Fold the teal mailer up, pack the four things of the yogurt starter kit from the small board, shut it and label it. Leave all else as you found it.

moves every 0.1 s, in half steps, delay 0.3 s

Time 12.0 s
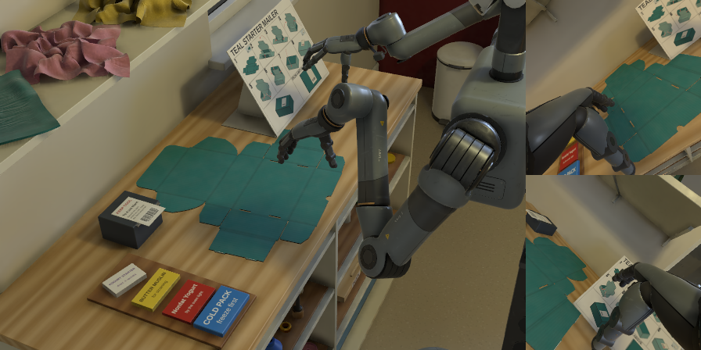C537 R530762719463592513409461514096t517487622i529606623m506607625r482607621e657711713 L515760617500600501590500456096t517513622i529394623m506393625r482393621e553778546

R472524470506486494500e469604484
R479524474509484490500e468600475
R488526477512480489500e471594467
R496526480511478491500e474586462
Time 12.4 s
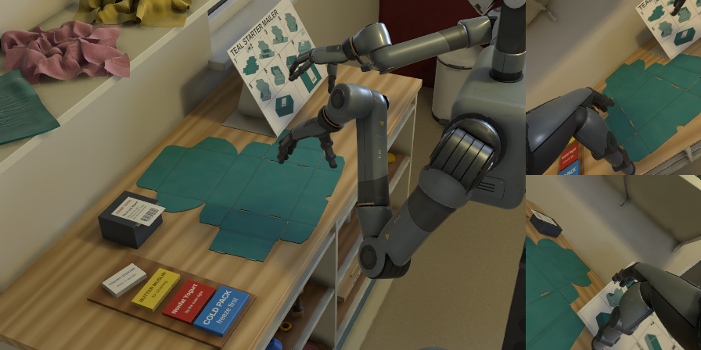C537 R520768712464593512407463506096t517487622i529606623m506607625r482607621e650734711 L516760617500600501590500456096t517513622i529394623m506393625r482393621e553778546

R500526481511476491500e476578459
R502526480509474492500e477570455
R503526478508474494500e477562453
R504526476506474496500e479556455
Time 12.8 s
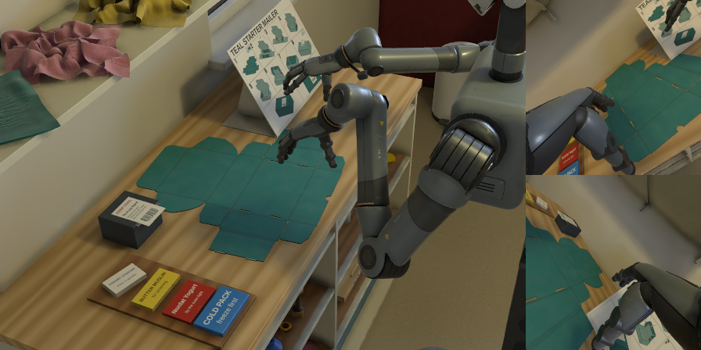C537 R519774707469594514405471487096t517487622i529606623m506607625r482607621e644754703 L516760617500600501590500456096t517513622i529394623m506393625r482393621e553778546

R505524477505474497500e481548456
R507520479504476499500e482542458
R507516479502478501500e485534462
R506514481501480503500e486528466
